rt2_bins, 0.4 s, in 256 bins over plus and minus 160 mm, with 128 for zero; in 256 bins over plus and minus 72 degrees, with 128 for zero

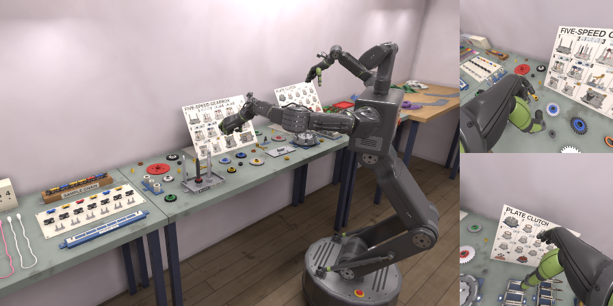R 457 -431 323, 9 15 -98, 86 -51 0, 96, tips 15 -12 123, 21 106 124, 4 106 125, -13 107 122, -28 104 102. L 629 268 195, 26 -41 -87, -86 -51 -1, 24, tips 16 -20 107, 17 -74 108, 6 -44 74, -10 -40 66, -21 -39 59. Base. Camera -142 1541 769, 47 -77 -42, -85 -52 -1

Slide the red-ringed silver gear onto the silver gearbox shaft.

0 128 128 128 128 128 128 0 128 128 128 128 128 128 128 128 128 128 128 128 128 128 128 119 53 121 128 129 124 191 128 128 128 128 128 128 128 128 128 128 128 128 128 128 128 128 128 128
